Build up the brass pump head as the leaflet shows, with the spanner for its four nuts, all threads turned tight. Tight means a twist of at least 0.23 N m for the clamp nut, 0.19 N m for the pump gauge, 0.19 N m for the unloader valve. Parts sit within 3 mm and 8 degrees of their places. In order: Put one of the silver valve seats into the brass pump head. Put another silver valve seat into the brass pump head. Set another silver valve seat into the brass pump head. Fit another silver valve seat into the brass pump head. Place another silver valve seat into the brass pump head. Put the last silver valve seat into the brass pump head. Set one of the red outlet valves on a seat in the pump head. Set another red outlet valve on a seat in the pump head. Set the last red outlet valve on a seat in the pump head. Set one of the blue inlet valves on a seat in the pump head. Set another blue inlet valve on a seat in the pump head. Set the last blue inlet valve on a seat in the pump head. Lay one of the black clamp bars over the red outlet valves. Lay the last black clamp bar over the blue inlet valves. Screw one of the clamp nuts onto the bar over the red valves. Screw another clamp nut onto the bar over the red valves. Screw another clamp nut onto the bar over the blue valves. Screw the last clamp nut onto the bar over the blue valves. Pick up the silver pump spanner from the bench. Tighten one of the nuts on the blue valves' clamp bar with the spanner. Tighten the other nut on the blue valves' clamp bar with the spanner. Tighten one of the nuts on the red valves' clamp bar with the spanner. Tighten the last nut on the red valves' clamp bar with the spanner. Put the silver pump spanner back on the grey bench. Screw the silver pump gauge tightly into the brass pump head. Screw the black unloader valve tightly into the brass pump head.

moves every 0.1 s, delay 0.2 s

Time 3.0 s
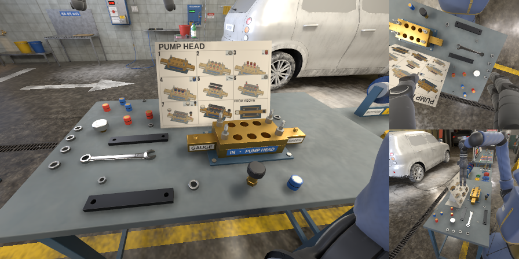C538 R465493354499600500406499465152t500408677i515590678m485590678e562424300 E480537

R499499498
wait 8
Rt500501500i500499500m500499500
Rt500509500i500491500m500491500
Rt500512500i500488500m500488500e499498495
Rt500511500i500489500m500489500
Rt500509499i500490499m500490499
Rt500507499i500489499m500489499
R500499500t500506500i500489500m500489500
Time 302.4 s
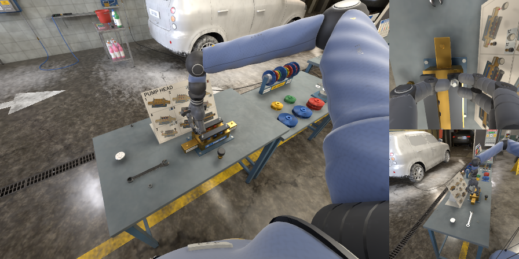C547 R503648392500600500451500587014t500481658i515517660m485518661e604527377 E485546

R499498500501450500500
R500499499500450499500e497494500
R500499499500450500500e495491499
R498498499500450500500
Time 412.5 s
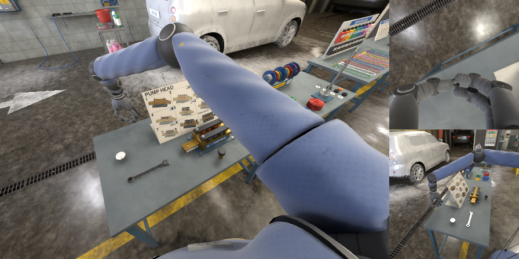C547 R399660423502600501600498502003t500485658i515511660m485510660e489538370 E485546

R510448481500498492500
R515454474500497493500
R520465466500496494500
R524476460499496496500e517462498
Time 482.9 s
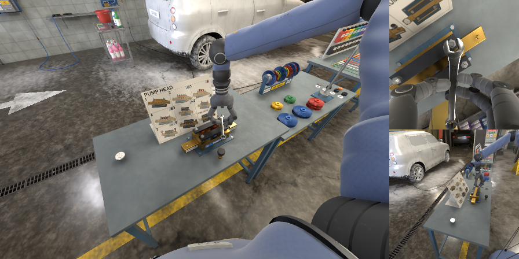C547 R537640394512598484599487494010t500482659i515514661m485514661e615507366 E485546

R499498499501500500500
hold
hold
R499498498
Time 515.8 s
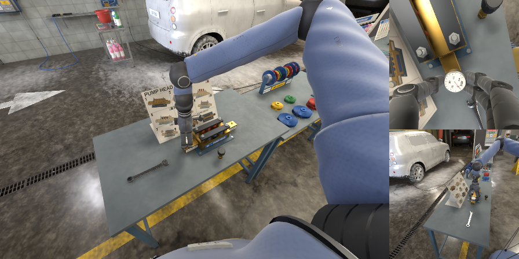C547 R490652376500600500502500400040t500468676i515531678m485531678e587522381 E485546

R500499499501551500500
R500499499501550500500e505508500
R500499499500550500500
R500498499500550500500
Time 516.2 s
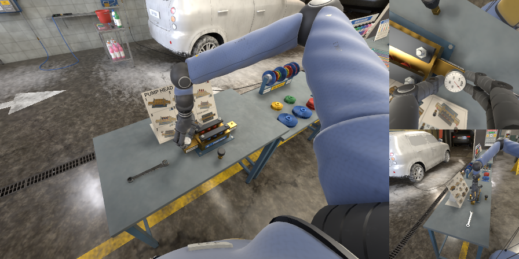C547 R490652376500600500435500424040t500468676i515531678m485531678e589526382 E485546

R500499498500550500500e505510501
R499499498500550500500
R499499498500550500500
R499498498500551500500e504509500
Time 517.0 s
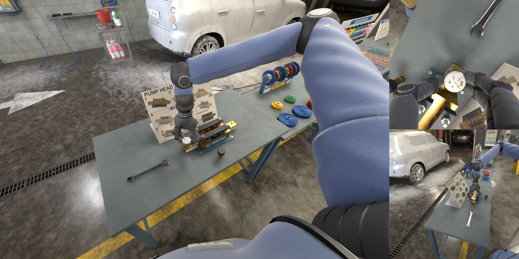C547 R490652376500600500416500555040t500468676i515531678m485531678e592532382 E485546

R499499499501526500500t500507498i500495499m500494499
R499499499500512500500t500500499i500501500m500501500
R499498499500503500500t500499500i500502500m500502500
Rt500498500i500503500m500503500
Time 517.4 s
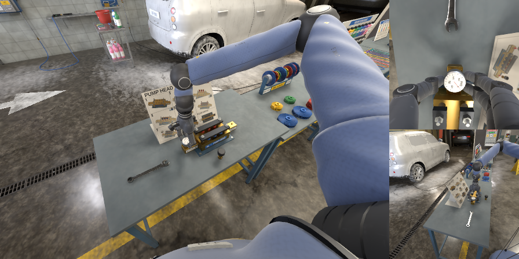C547 R490653376500600500451500587041t500467676i515531678m485531678e591531382 E485546

Rt500497500i500504500m500504500
Rt500497500
Rm500502500
Rt500498500i500502500m500501500
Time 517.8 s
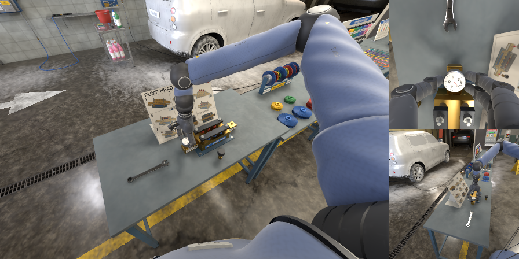C547 R490653376500600500452500588048t500464676i515534678m485535678e590531382 E485546

Rm500501500
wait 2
R500499499500486500500e502498499
R500499499500471500500
R500499499500459500500e500492498
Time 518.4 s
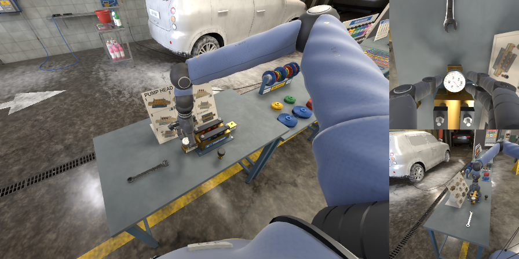C547 R490653376500600500450500587052t500462676i515537678m485536678e590531382 E485546

R500499499500453500500
R500498499500451500500
R500498499500450500500e499494499
R500499499501450500500
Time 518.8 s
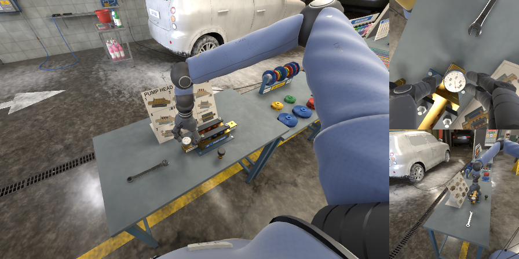C547 R490652376500600500410500543053t500462676i515537678m485537678e590526382 E485546

R499499500501450500500e497492499
R499499499500450499500
R498498500500450499500e496491499
R499499499500450500500
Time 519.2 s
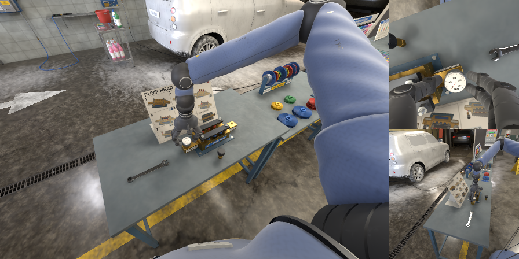C547 R490653376500600500404500473053t500462676i515537678m485537678e589524381 E485546

R500499499500450500500e499491498
R499498499500451500500
R498498499500451500500
R498499499500450500500e496493499
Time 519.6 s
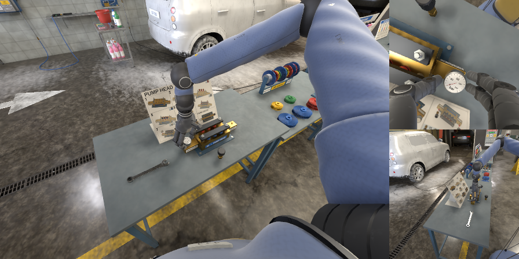C547 R490652376500600500445500416053t500462676i515537678m485537678e587520381 E485546

R498499499500450500500
R498498499501450500500e495490498
R499499498501450500500
R499498498500450500500e496491498
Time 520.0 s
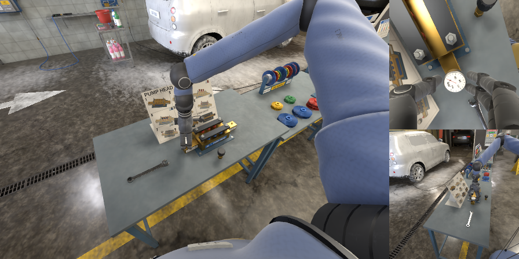C547 R490652376500600500514500401053t500462676i515537678m485537678e585516380 E485546

R499499498500450500500
R498498499500450500500e495491498
R499499498500450500500
R499499498500451500500e495491498
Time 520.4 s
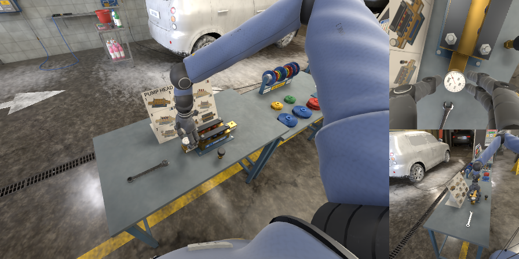C547 R489652376500600500576500435053t500462676i515537678m485537678e583511379 E485546

R499499498500451500500
R500498498500450500500
R500499498500450500500e495491497
R499498498500450500500
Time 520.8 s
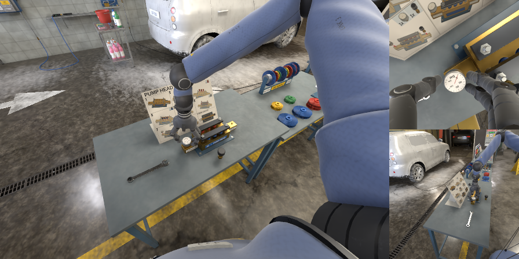C547 R489652376500600500600500500053t500462676i515537678m485537678e580507379 E485546

R499498498500450500500
R500498498500450500500e496492498
R501499498500450500500
R500499499500452500500t500505500i500495500m500495500
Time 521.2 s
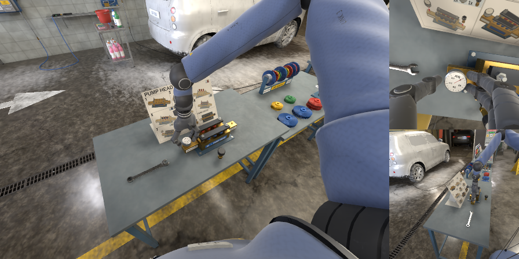C547 R489652375500600500575500566053t500462676i515537678m485537678e577502377 E485546

R500499499500457500500e506508502
R500499499500466500500i500495500
R500499499500481500500t500505500i500495500m500501500
R499498498t500505500i500499500
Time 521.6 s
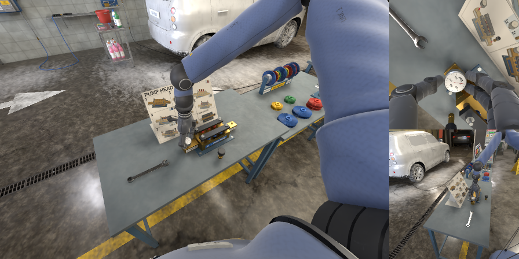C547 R490652375500600500519500598045t500466676i515534678m485533678e576501377 E485546

Rt500503499i500498499m500498499
R499499499501505500500t500507498i500493498m500492499
R499499499500517500500t500512496i500487497m500488498
R499498499500531500500t500513496i500487497m500489498
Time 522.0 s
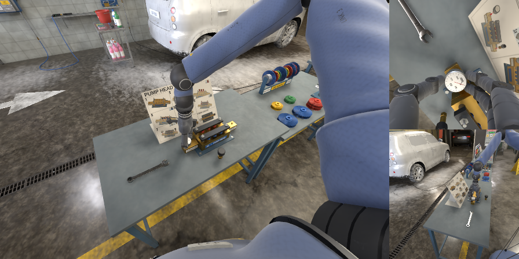C547 R490652375500600500509500600043t500468677i515534678m485533678e577501377 E485546

R498498499500542500500t500514496i500487497m500489498
R498498499500548500500e507512503
R498498499500550500500
R499498499500550500500
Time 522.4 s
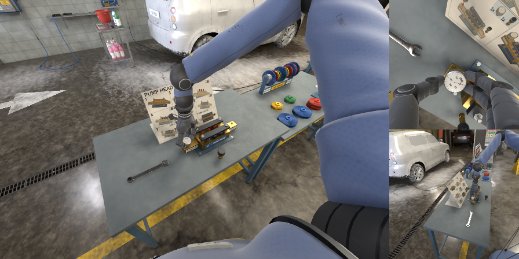C547 R490652375500600500554500584040t500469676i515532678m485531678e579505378 E485546

R499498500500550500500e508513503
R499499500500550500500
R499498500501550500500e506511502
R499498500501550500500
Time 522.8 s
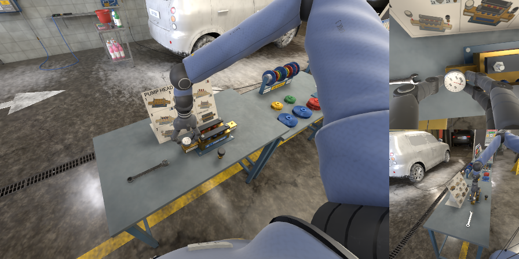C547 R489653376500600500596500528040t500468676i515531678m485531678e581509379 E485546

R500499500500550500500e506511502
R500498500500550500500
R500498500500550500500
R500499499501550500500e507513502
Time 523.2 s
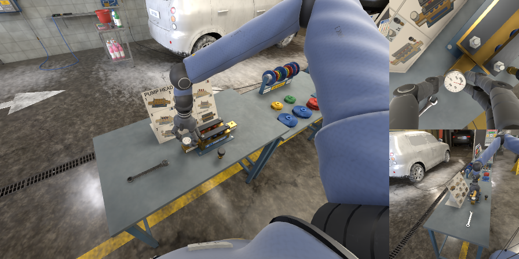C547 R489653376500600500591500458040t500468676i515531678m485531678e583514380 E485546

R501498499501550500500
R501498499500550500500e505510501
R500499499500550500500
R501498499500550500500e505511501
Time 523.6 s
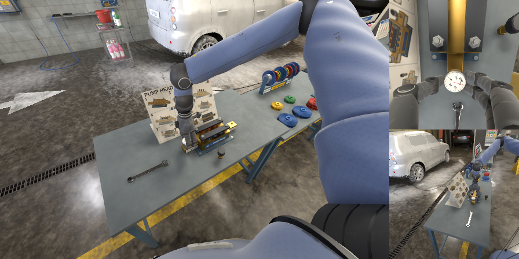C547 R490653376500600500541500409040t500468676i515531678m485531678e586518381 E485546

R501498499500549500500
R501499498500547500500e503501499
R501498498500546500500
R500498498500547499500e502504501
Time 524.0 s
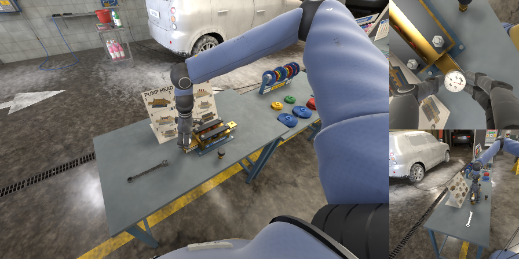C547 R490653376500600500471500404040t500468676i515531678m485531678e588522381 E485546

R500498498500549500500e504507501
R500498497500550500500
R500498497500550500500e505511501
R500498497500550500500
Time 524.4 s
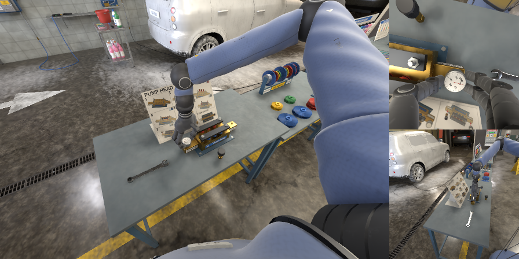C547 R490653376500600500417500444040t500468676i515531678m485531678e588523381 E485546

R500498497500550500500e504508500
R499498497500550500500
R499498497500550500500
R499498497500550500500e504509501
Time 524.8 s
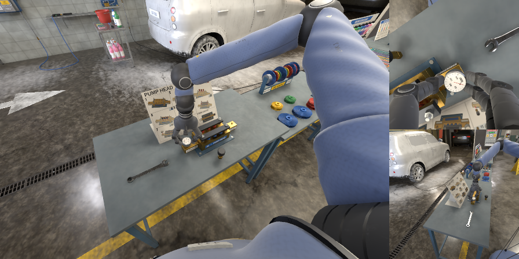C547 R490652376500600501401500513040t500468676i515532678m485531678e590526381 E485546

R499498497500548500500
R498498498500543500500
R498498498500534500500t500509497i500492498m500493498e503508501
R499498498500519500500t500502500i500498500m500498500
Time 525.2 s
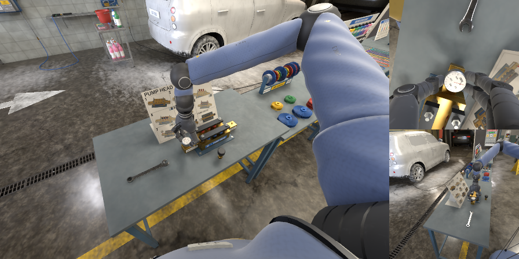C547 R490653375500600501432500573040t500469676i515532678m485531678e590529382 E485546

R499498498500507500500t500499500i500501500m500501500
Rt500498500i500502500m500502500
Rt500497500i500503500m500503500
Rt500495500i500504500m500504500
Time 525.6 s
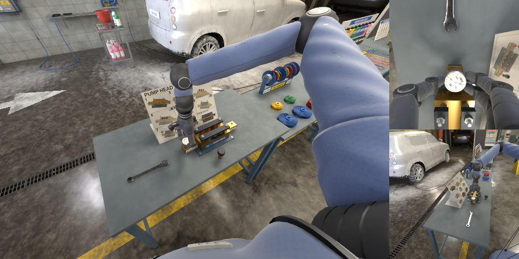C547 R490653375500600500452500588043t500467677i515533678m485533678e591532382 E485546

Rm500504500
hold
Rm500501500
hold
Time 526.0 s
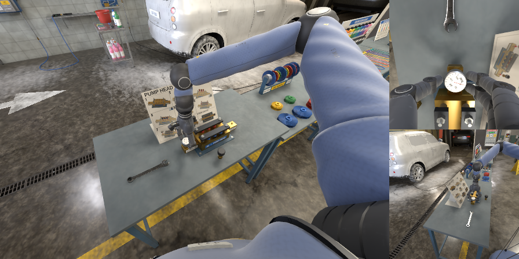C547 R490653375500600500452500588052t500463677i515537678m485537678e591532382 E485546

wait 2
R499499499500485500500e501496499
R499499499500470500500
R499498500500459500500
R500499499500454500500e501495499
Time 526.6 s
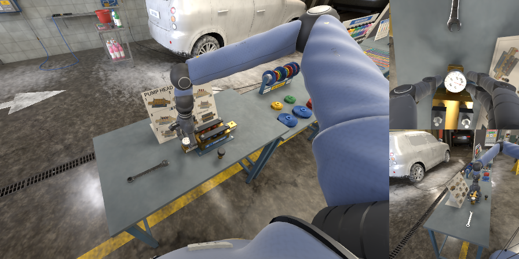C547 R490653375500600500440500580053t500462677i515537678m485537678e591531382 E485546

R500499500500451500500
R500498500500450500500
R499499500500450499500e498492499
R499499499500450499500
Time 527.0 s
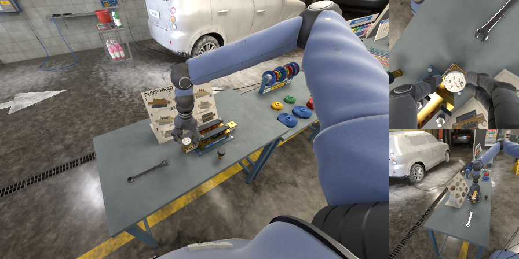C547 R490653376500600500404500527053t500462677i515537678m485537678e590528382 E485546

R498498499500450500500e497492499
R499498500500450500500
R499499500500450500500e498492499
R499499499500450500500
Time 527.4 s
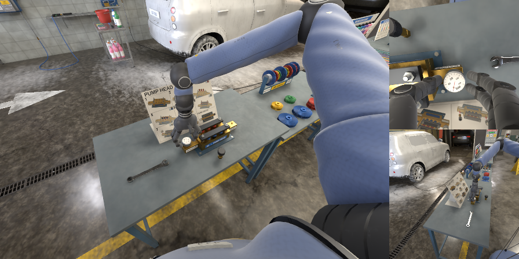C547 R490653376500600500410500456053t500462677i515537678m485537678e589524381 E485546

R499498500501450500500e498490498
R499499499500450500500
R498498499500451500500
R498499499500451500500e496492499
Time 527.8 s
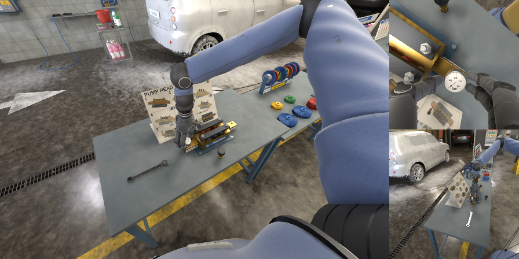C547 R490653376500600500461500408053t500462677i515537678m485537678e587520381 E485546

R498499499500450500500
R498498498500450500500
R499499498501450500500e497492498
R499499498501450500500
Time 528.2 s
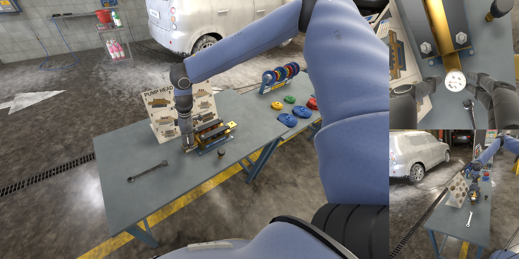C547 R489653376500600500531500405053t500462677i515537678m485537678e585516381 E485546

R499498498500450500500e495491498
R499498498500450500500
R498498498500450500500e495490498
R499500498500451500500
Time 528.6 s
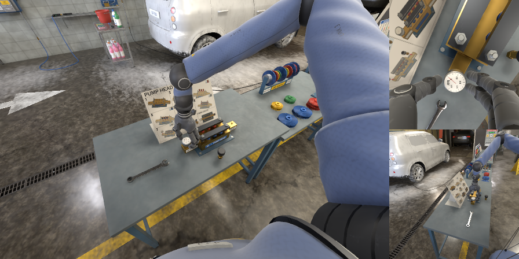C547 R489653376500600500586500449053t500462677i515537678m485537678e582512380 E485546

R499499498500451500500
R500498498500450500500e496490497
R501498498500450500500
R499498498500450500500
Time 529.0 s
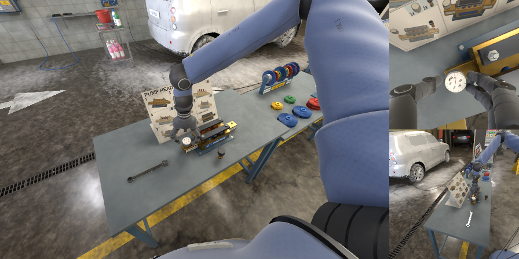C547 R489653376500600500598500518053t500462677i515537678m485537678e580508379 E485546

R500499498500450500500e495492498
R500499498500450500500
R500499498500452500500t500505500i500494500m500494500
R500499499500457500500e506508502
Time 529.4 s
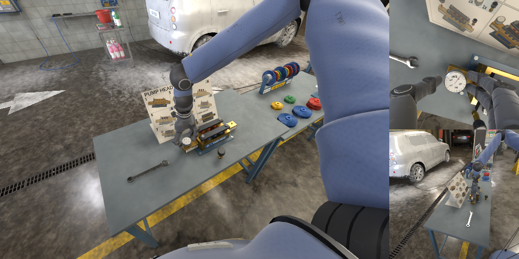C547 R489653375500600500562500579053t500462677i515537678m485537678e577504378 E485546

R500498499500466500500t500505500m500494500
R500499499500481500500t500505500i500494500m500499500
Rt500501499i500498499m500498499
Rt500507498i500494498m500494498
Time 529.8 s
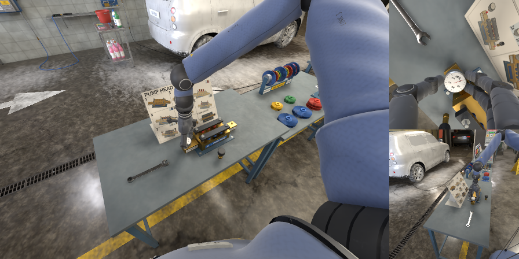C547 R490653375500600500511500599044t500466677i515533679m485532679e578503378 E485546

R499499499500505500500t500512496i500490497m500490497
R499499499500517500500t500515496i500488497m500488497
R499498499500531500500
R498498499501542500500
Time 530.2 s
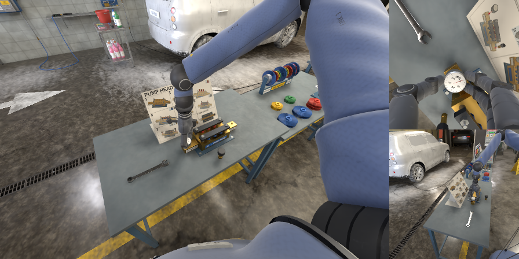C547 R490653375500600500514500599041t500468676i515531678m485532678e578503378 E485546

R498498499501548500500
R498498499500549500500e506512503
R498498499500550500500m500488497
R499498500500550500500
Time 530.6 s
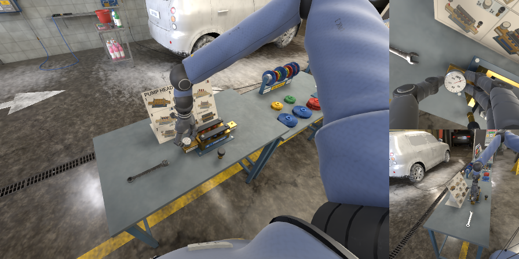C547 R489653375500600500568500573041t500468676i515531678m485532678e580508379 E485546

R499498500500550500500e507512502
R499498500500550500500
R499498499500550500500
R499498499500550500500e506512502
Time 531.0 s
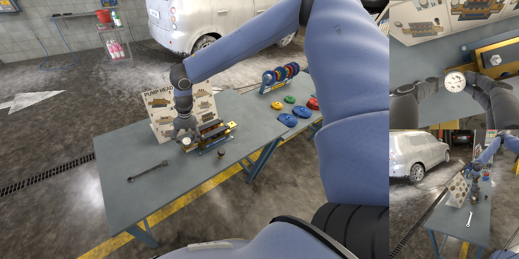C547 R489653376500600500599500511041t500468676i515531678m485531678e582512380 E485546

R499498499500550500500
R499498499501550500500e505509501
R500498499500550500500
R499498499500550500500
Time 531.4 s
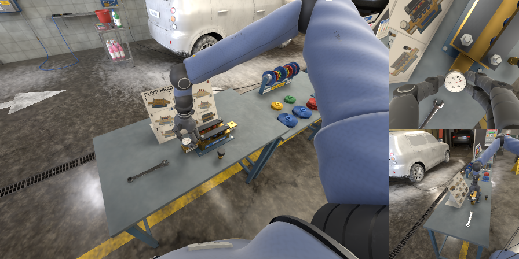C547 R489653376500600500582500443041t500468676i515531678m485532678e585517380 E485546

R499498499500550500500e506512502
R500498499500549500500
R499498499500547500500e505508501
R499498499500547500500e501499499
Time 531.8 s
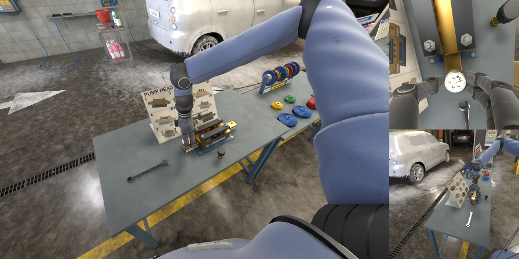C547 R490653376500600500524500403041t500468676i515531678m485532678e587521381 E485546

R499498499500548500500
R499498498500549500500e504505500
R499498499500550500500
R499498498500550500500
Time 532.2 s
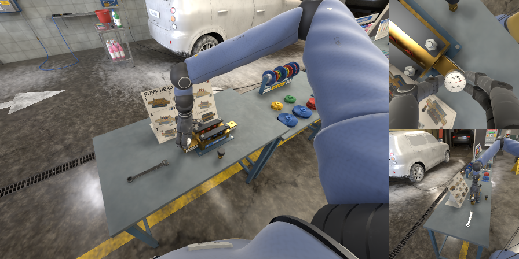C547 R490653376500600500457500410041t500468676i515531678m485531678e587522381 E485546

R499498498500550500500e506511501
R499498498500550500500
R499498498500550500500e504507500
R499498498501550500500
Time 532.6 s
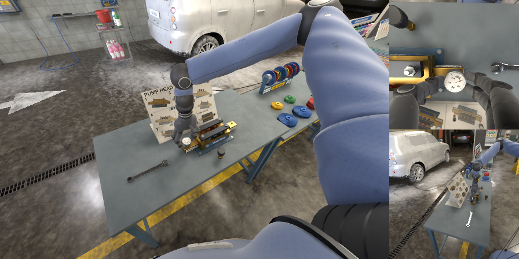C547 R490653376500600500408500460041t500468676i515531678m485531678e589526382 E485546

R499498498501550500500
R499498498500550500500e505511501
R498498499500550501500
R498498499500548501500e503501499
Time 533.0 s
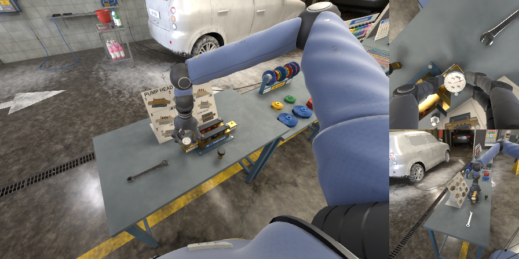C547 R490653376500600500405500530041t500468676i515531678m485531678e590529382 E485546

R499498498500543500500e500496499
R498498499500534500500t500509497i500493498m500493498
R499498499500519500500t500502500i500498500m500498500
Rt500499500i500501500m500501500
